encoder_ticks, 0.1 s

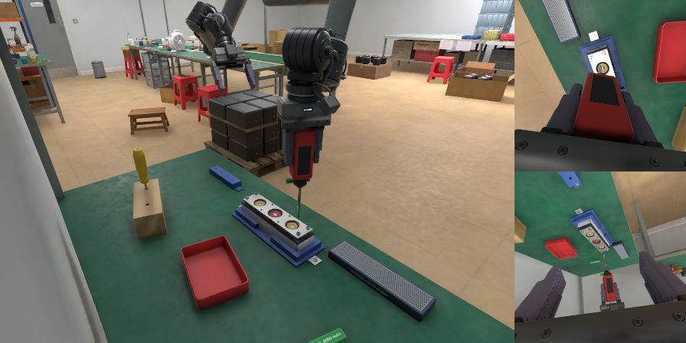R joints 18 22 -43 125 -77 -42 61, 302 53 312, 11 64 -76, -98 17 0, 94. L joints 10 -4 43 106 -27 -113 -131, 385 456 246, 0 0 -100, 91 -41 0, 46. Torso joints 643. Base. Camera 770 882 515, -48 -74 -47, -83 55 -2
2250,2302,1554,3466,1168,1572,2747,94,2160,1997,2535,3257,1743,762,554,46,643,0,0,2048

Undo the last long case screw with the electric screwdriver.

2250,2302,1554,3464,1170,1572,2744,94,2181,2007,2458,3218,1761,764,645,36,643,0,0,2048
